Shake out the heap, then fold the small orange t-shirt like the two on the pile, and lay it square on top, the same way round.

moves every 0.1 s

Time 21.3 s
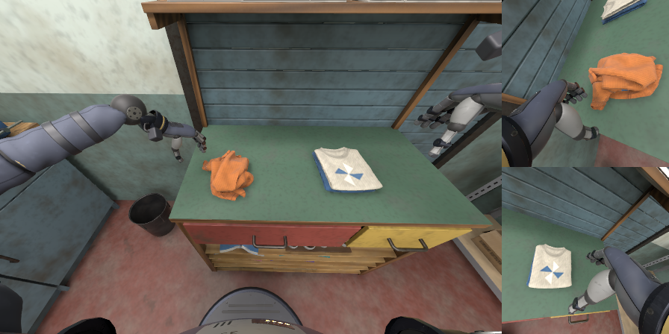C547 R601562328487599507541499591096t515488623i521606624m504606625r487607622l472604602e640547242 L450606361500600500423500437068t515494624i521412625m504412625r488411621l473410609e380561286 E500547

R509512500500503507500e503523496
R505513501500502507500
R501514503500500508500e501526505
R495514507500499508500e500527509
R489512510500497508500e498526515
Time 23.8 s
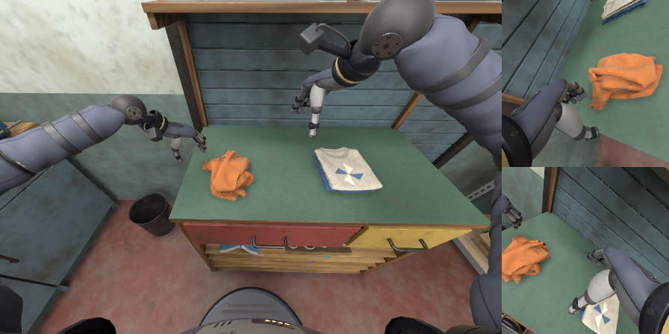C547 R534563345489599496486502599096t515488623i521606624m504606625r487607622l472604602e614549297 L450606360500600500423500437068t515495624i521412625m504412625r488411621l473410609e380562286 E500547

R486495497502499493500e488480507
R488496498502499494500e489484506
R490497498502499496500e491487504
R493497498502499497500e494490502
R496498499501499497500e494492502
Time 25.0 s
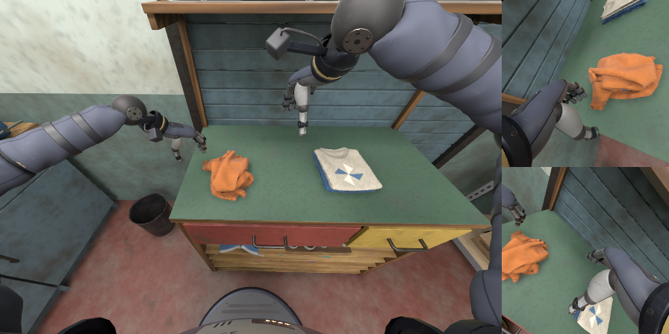C547 R529561344500600500484500599096t515488623i521606624m504606625r487607622l472604602e607539301 L450606360500600500423500437068t515495624i521412625m504412625r488411621l473410609e380562286 E500547

R482510507t500510503i500495502m500497501r500494500l500496502 L487491491500499500500
R473514510t500502501i500498501m500497500r500497500l500499501 L481488487500497500500
R469517512t500507501i500493501m500491500r500495500l500496502 L478486484500496500500
R467519513t500503500i500495500m500491500r500495500l500495503 L476483482500497500500
R465521514501499501500t500508500i500494500m500493500l500494503 L474482481500497500500
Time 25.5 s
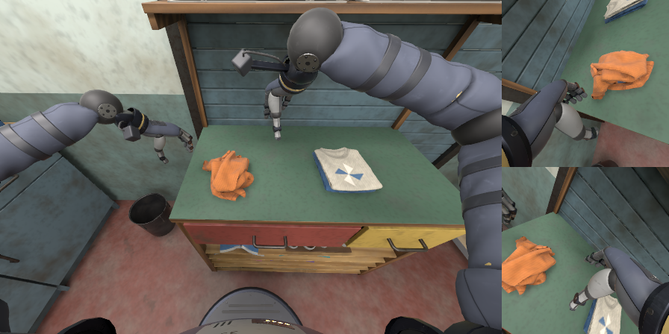C547 R515569350500600499484501599086t515495625i521595627m504598626r488599622l472599605e595541309 L440599353500600500426500433068t515495624i521412625m504412625r488411621l473410609e373560276 E500547

R464522515t500507500i500497498m500496500r500495500l501495502e469506515 L472481480500496500500
R464522515t500506499m500496500r500495500l501498501e469504513 L472481480500496500500
R465522514t500504499i500498498m500495500r500495500l500498501e469508512 L472481480499496500500
R468522513t500502500i500494499m500495500r500495500l500494502 L473482481499496500500
R471523512501499500500t500503500i500496500m500495500r500495500l500496501 L476484482500496500500
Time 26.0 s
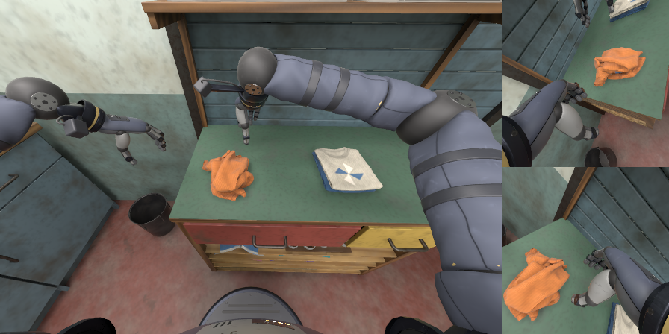C547 R495581358500600500483500599070t515505625i521589626m504590626r488591622l472592608e578545316 L424588342500600500431500427068t515495624i521412625m504412625r488411621l473410609e367557260 E500547

R472523511i500497500m500495500r500495500l500496501 L479486484500497500500
R472525511i500496500m500495500r500495500l500496500 L483489487499498500500
R472526512t500503500m500495500r500495500l500493501 L487491491499498500500
R473527512500499501500i500496500m500495500r500495500l500495500 L493495496
R473526511t500507500i500496500m500495500r500495500l500495500e474510502 L498499498
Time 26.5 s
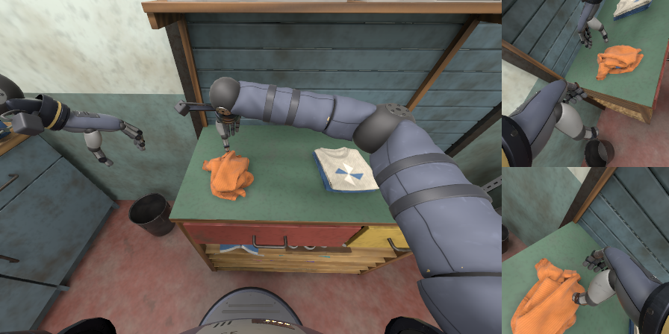C547 R480595365500600500482500598059t515508625i521583626m504582626r488583622l472583609e563553319 L416583336500600500435500424068t515495624i521412625m504412625r488411621l473410609e365557251 E500547

R476524510t500503500i500495500m500495500r500495500e475509501 L501500500
R480521509501500500500t500506500i500495500m500494500r500495500l500496500
R484518507i500495500r500496500
R487513505 L500500500
R493507502t500504500
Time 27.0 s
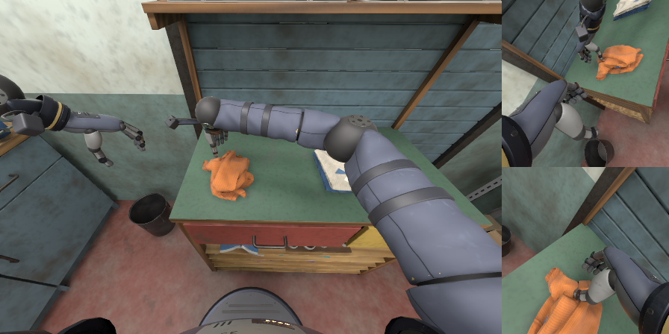C547 R469606369500600500481500598045t515515625i521576626m504575626r488576622l472578609e551558319 L416583336500600500434500425068t515495624i521412625m504412625r488411621l473410609e365557251 E500547

Rt500507499i500496499m500498499
Rt500502500i501500500m500500499
Ri500501500m500501500
R500500500t500499500
R500505500
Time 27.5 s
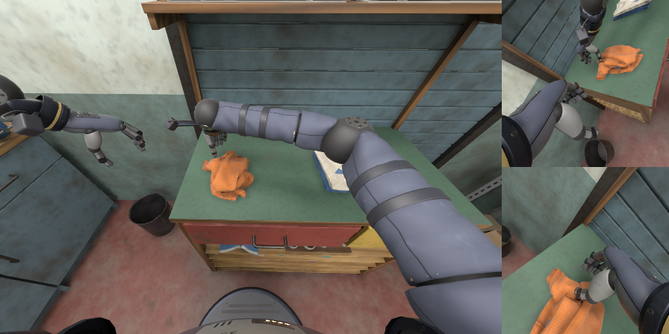C547 R468607369500600500481500598041t515519625i521575625m504575625r488576622l472578609e550558319 L416583336500600500434500424068t515495624i521412625m504412625r488411621l473410609e365557251 E500547

R500511500
R500516500
R500519500
R501521499
R501521500
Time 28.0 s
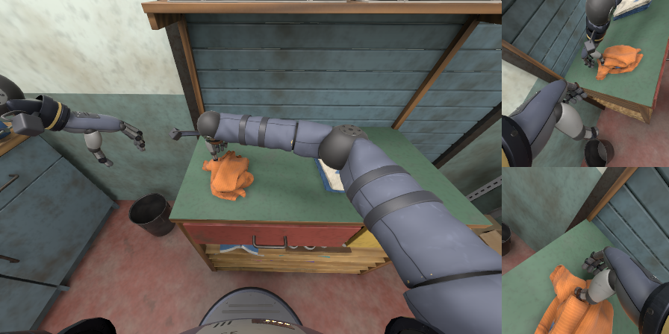C547 R468616369500600500481500598041t515519624i521575625m504575625r488576622l472578609e550564319 L416583336500600500434500424068t515495624i521412625m504412625r488411621l473410609e365557251 E500547

R501520500
R500518499e500507499
R500514499e498503500
R500509500t500499500e501503499
R501506500
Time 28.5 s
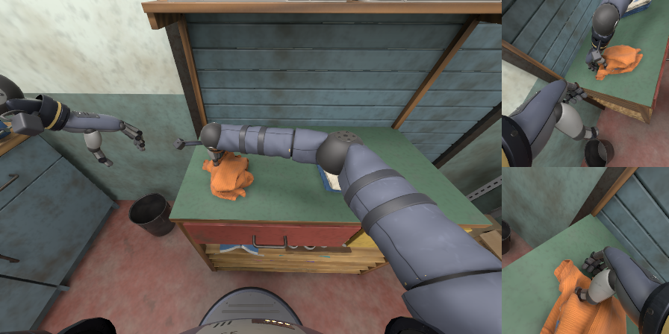C547 R468623369500600500481499598041t515519624i521575625m504575625r488576622l472578609e550567319 L416583336500600500434500424068t515495624i521412625m504412625r488411621l473410609e365557252 E500547

Rt500499500r500496500l500496500
Rt501506500i500496500m500498500r500494500l500494500
Rt500501501i500498500r500498500l500498500
Rt501509499i500495499m500497499r500497500l500497500
Rt502520496i500490498m500494499r500496500l500496500
